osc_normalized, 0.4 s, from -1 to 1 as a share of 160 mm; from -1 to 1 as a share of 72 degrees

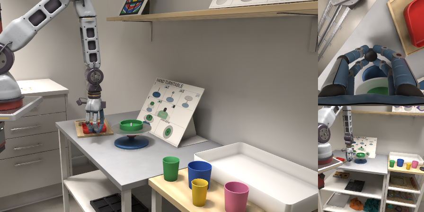R 553 122 73, -1 -1 -100, 26 97 -1, 8, tips 19 -12 146, 18 12 146, -18 11 146, -18 -13 146. Base. Camera 779 -1285 523, 5 97 -24, 100 -5 1

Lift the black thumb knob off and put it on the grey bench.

[-0.004, -0.006, -0.245, 0.001, -0.004, -0.166, 0.92, 0.000, 0.000, 0.000, 0.000, 0.000, 0.000, 0.000, 0.000, 0.000, 0.000, 0.000, 0.000, 0.000, 0.000, 0.000]
